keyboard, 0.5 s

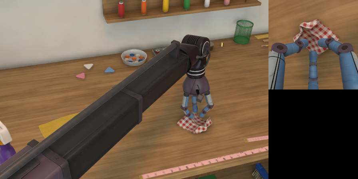R 215 722 822, 11 99 -11, -85 15 51, 23, tips 0 -20 146, 17 10 147, -17 10 147. Camera 1580, 0 60 80, 100 0 0

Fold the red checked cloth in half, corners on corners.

> d4 f2 s4 k1 q34 j5
